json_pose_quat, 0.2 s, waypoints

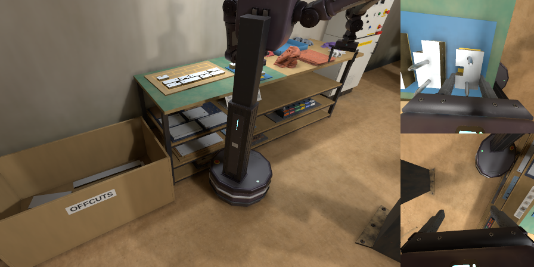R 301 -414 1137, 0 0 -100, 0 100 0, 110. L 438 144 892, 0 0 -100, -41 -91 0, 54. Base. Camera -1300 -498 1635, 65 46 -61, 57 -82 0
{"right": {"position": [0.301, -0.414, 1.137], "rotation": [0.001, 0.000, -1.000, -0.001], "gripper": 0.110}, "left": {"position": [0.438, 0.144, 0.892], "rotation": [0.001, -0.977, 0.211, 0.002], "gripper": 0.054}, "base": [0.000, 0.000, 0.000]}

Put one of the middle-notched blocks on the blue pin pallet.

{"right": {"rotation": [0.001, 0.000, -1.000, 0.000]}, "left": {"position": [0.438, 0.144, 0.873], "rotation": [0.001, -0.978, 0.211, 0.000], "gripper": 0.044}}
